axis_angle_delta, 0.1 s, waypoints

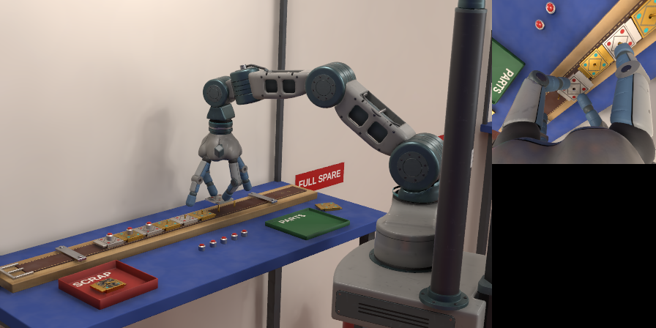R 597 -154 73, 0 0 -100, 95 -30 -1, 25, tips 0 -22 155, 98 0 156, 0 22 155, -98 0 156. Base. Camera -378 1567 703, 45 -85 -27, -88 -47 2

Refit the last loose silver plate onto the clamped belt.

position: 0.1 0.0 -0.3; rotation: -0.24 -0.96 0.13 0.4; gripper: 1.0; thumb: 0.0 1.8 -0.9; index: 0.0 0.0 0.0; middle: 0.0 -2.9 -1.8; ring: 0.0 0.0 0.0
base: 0.0 0.0 0.0
